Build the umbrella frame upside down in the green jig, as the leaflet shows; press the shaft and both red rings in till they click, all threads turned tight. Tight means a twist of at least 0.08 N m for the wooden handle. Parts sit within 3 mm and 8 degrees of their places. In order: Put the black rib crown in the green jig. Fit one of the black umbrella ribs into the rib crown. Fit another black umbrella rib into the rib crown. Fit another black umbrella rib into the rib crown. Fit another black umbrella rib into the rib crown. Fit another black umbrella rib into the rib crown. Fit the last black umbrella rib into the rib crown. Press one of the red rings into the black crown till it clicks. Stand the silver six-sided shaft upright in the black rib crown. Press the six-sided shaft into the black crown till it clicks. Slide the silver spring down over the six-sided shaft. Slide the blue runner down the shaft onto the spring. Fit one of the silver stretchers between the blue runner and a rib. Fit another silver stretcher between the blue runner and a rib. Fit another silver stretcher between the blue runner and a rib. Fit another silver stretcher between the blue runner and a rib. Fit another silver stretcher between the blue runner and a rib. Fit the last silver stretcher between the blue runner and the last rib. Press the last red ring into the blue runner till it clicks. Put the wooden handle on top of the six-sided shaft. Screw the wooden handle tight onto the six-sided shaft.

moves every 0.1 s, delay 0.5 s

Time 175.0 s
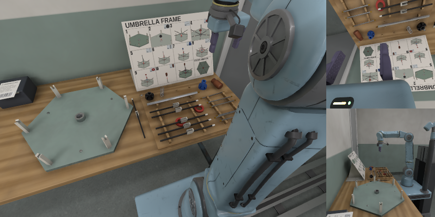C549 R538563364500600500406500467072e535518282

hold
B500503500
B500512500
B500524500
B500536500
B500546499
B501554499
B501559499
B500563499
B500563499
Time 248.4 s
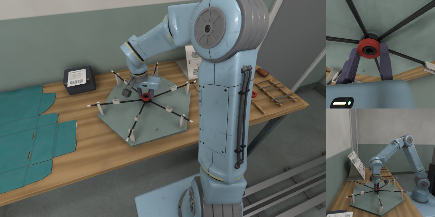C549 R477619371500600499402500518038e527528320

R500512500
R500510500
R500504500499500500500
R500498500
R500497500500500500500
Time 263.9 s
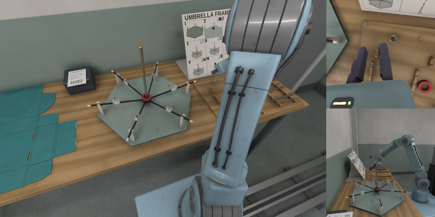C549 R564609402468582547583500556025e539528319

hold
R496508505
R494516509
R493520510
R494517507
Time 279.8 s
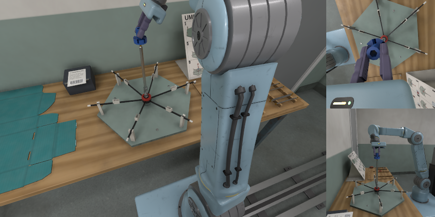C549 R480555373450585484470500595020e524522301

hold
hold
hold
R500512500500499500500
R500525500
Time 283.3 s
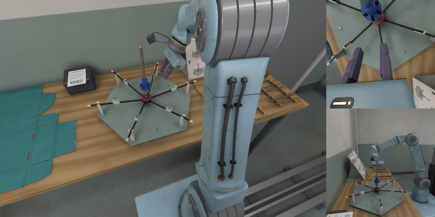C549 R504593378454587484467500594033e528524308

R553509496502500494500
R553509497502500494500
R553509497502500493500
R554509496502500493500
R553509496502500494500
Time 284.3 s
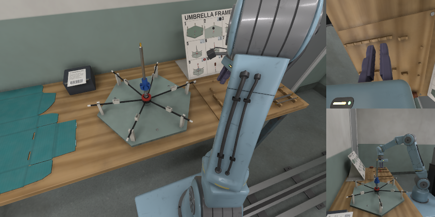C549 R562602375474596491467500594010e540525312

R553509496502501494500
R552509497502501493500e517511516
R553511496502500493500e519513516
R550513497502500494500
R549515497502500494500
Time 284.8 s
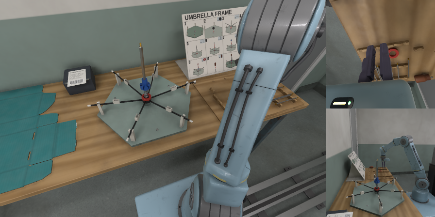C549 R591607373485599494466500594010e549529319

R536516498502500495500
R522515498
R509509499
hold
R499500500
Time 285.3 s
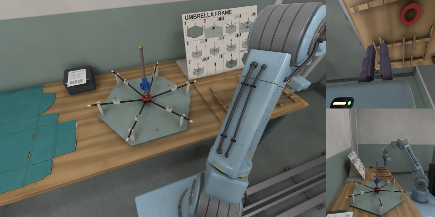C549 R619613372496600498467501594010e560536327

hold
R501502501
R504511502
R507520503
R506520502
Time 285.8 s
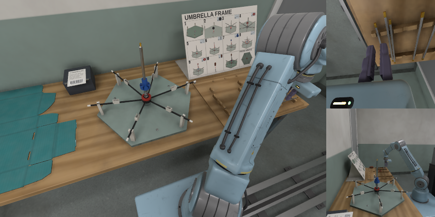C549 R627618371499600500467500594010e564539329

R502514500
R501509499
R501505499501500500500
R501502499
hold
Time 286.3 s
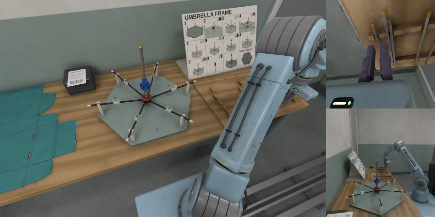C549 R630624372499600499467500594010e566542332

hold
R500500500500500500490
hold
hold
hold
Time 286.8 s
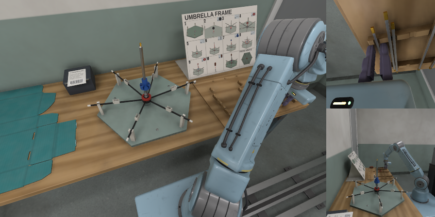C549 R630627372499600500467499594010e567542332

hold
hold
hold
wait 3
R495488500
R488476499501500499500
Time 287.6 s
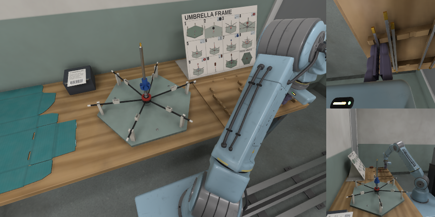C549 R630627372499600500467499594003e567542332

R472474496501500497500
R456480495501500496500
R447485495502500496500
R447490494502500496500
R446493495501500496500
R445494495501500496500
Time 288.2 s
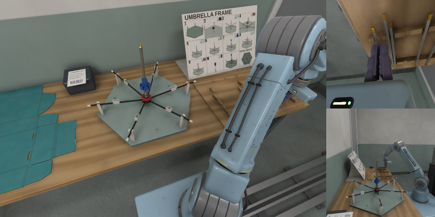C549 R626621371501600501467499594003e561537328

R445494494502500497500
R446494494502500497500
R446494494501500496500
R445494495501500496500
R445494495502500496500
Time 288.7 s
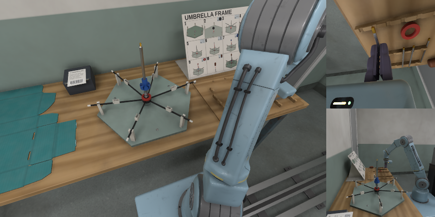C549 R598614368509600504467499594003e542525311

R446494494502500496500
R445494494502500496500
R445494495501501496500
R445495494501501496500
R445494494502500496500
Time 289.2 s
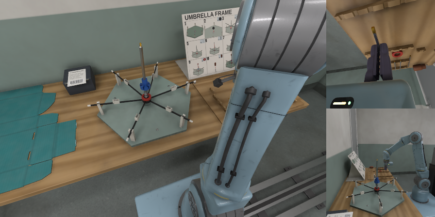C549 R568611365516598508467498594003e534519293

R445494494502500497500
R446494495502500497500
R445495495502500496500
R445495495501500496500
R445495495501500496500
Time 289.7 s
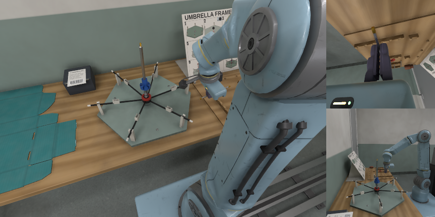C549 R539608361525596511467498594003e533518284

R445495496501501496500
R445495497501501496500
R445495498500501496500
R446496500500500496500
R445498503500500496500
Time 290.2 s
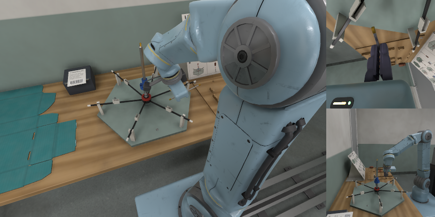C549 R509604358532594514467497594003e526519287

R447501507500500496500
R451506511500500496500
R465512514
R482514514500499500500
R494509509
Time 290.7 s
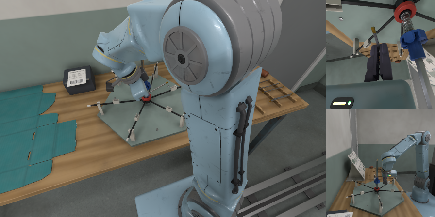C549 R479602357539591515468499595003e509523296

R499504503500499500500
hold
hold
hold
hold
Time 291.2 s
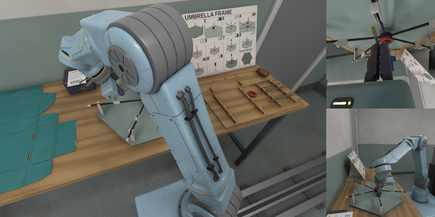C549 R460607363543589515467500594003e495531304

R500505500500500501500
R499510500500500502500
R499511500499500503500
R499509500499500504500
R500507501499500504500
R500504501498501503500
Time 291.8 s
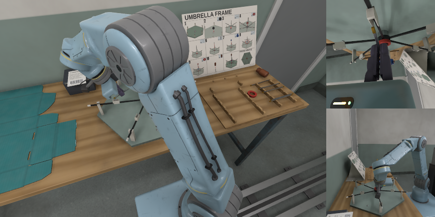C549 R460608363543589515467500594003e495531304

R500502500498501501500
hold
hold
hold
R500500500500500500510
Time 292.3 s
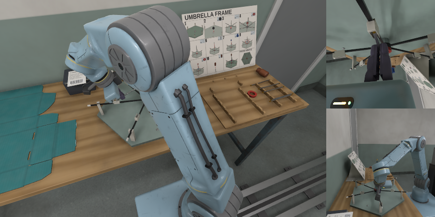C549 R460612363537592513467500594003e495531306

R500500500500500500504
R499499501
R498497502
R497489501500501500500
R498478497500503501500
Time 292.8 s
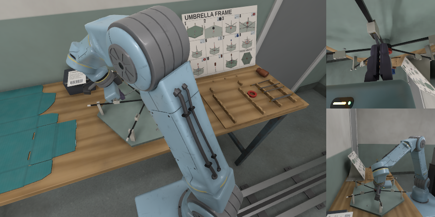C549 R460612363537592512468501595005e495531306

R507468494501509504500
R521462491502517507500
R534461490502523509500
R539464489503526510500
R541467492504527509500
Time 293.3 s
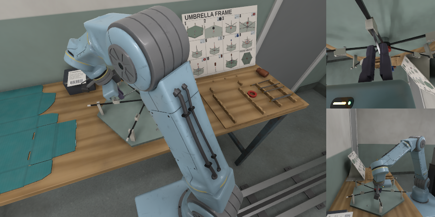C549 R459607363537592511470501595010e496530305

R542468495504527508500
R544470502504528508500
R546475511504528507500
R547485517503528506500
R549497518502527505500
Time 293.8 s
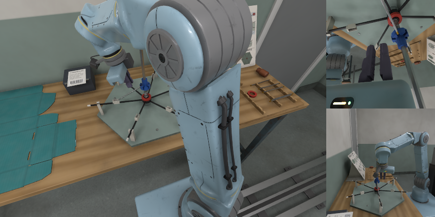C549 R476588358525597503511494599010e514522294

R551506516501526504500
R553512514502525503500
R553514512502524503500
R552514511502524503500
R552514511503525502500
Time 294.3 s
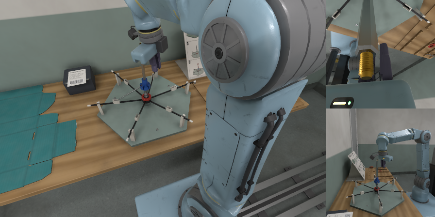C549 R501577364513599499560493580010e526519289

R552514510503524501500
R553515510503524501500
R553515511504524502500
R553514511504524501500
R552514511504524501500
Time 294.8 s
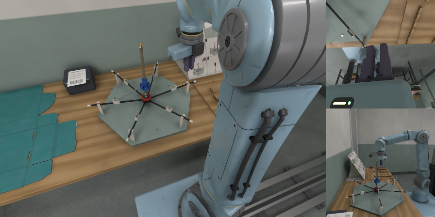C549 R529584371507600498590495544010e530519291

R552515511504524500500
R553514510504524500500
R553514511504524500500e503510532
R554514511504524499500
R552515511504524499500
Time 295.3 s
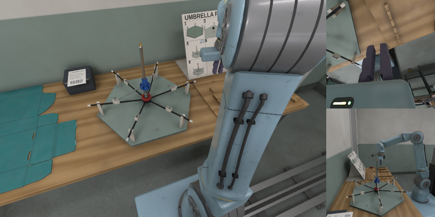C549 R558592377504600502600496500010e532521300

R553515510504524499500
R554515511504524498500
R554515511503524498500
R553515511503524498500
R553515511503524497500
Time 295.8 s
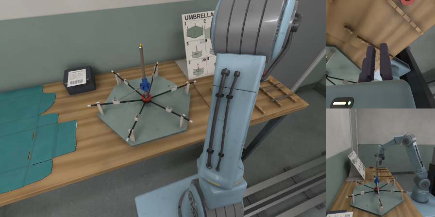C549 R586601383506600507589497455010e534527317

R552516510503523497500
R551519510503523497500
R543520509502519497500e520535531
R531518508502513498500e512533528
R516512505501507499500e505521518
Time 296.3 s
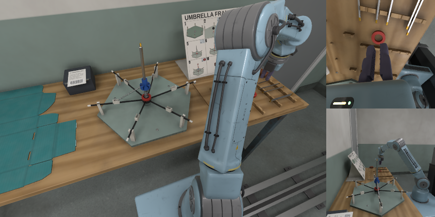C549 R615609388513599508560498420010e545539337

R506505502e502509507
hold
hold
hold
R495512499e491506507
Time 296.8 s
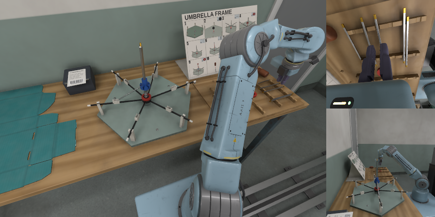C549 R635618392519598506534500406010e554555351

R492522498e487510511
R494522499
R500515500
R501509502
R500505502
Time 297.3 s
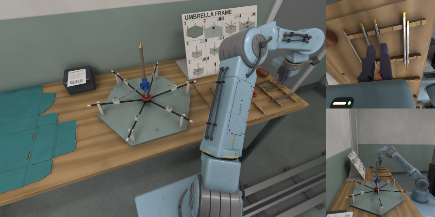C549 R635620392519598507533500406010e553557353

R500502501
R500501501499500499500
hold
R500500500500500500490
hold
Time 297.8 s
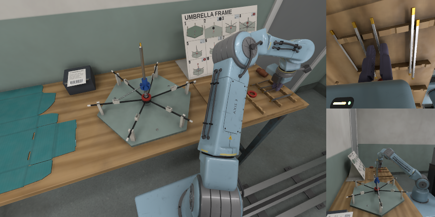C549 R634627393519598506533500406010e552560356

R500500500
hold
hold
hold
R496487500500499500500
